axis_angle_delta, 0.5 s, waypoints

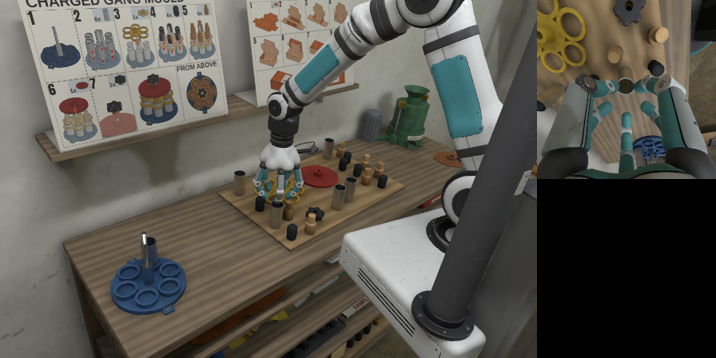R 499 181 129, 0 0 -100, -54 84 0, 48, tips 0 -32 146, 30 -9 146, 19 26 146, -19 26 146, -30 -10 146. Base. Camera -305 629 723, 76 -40 -52, -42 -90 7

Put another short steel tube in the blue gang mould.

position: 0.1 -0.6 -0.9; rotation: -0.90 -0.26 -0.34 0.3; gripper: 4.8; thumb: 0.0 0.0 0.0; index: 0.0 0.0 0.0; middle: 0.1 0.0 0.0; ring: 0.0 0.0 0.0; little: 0.0 0.0 0.0
base: 0.0 0.0 0.0
